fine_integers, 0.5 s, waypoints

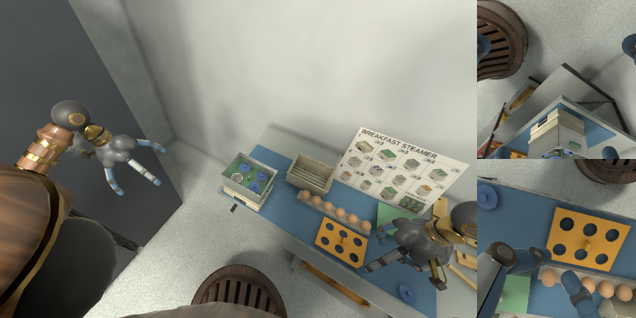R 348 -446 1025, 0 1 -100, 77 63 1, 24, tips 0 -22 179, 146 0 157, 0 22 179, -146 0 157. L 419 477 1095, 9 -26 -96, 44 88 -20, 195, tips 0 110 179, 110 0 179, 0 -110 179, -110 0 179. Base. Camera 106 17 1691, 60 14 -79, 22 -98 0
34768,-44648,102513,-13459,-28363,-200,2446,0,-2222,17896,14563,10,15745,-18,2184,17866,-14565,-18,15744,41887,47674,109523,6567,29025,-3542,19540,0,10976,17882,10984,-1,17878,-2,-10982,17880,-10983,1,17879,0,0,0

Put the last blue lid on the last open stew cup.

27612,-57959,95666,-13404,-28409,-12,2454,0,-2229,17895,14549,11,15770,-18,2197,17864,-14616,-19,15717,41894,47684,109521,6569,29033,-3544,19540,0,10976,17883,10985,0,17878,-2,-10982,17880,-10982,0,17879,-8,10,0
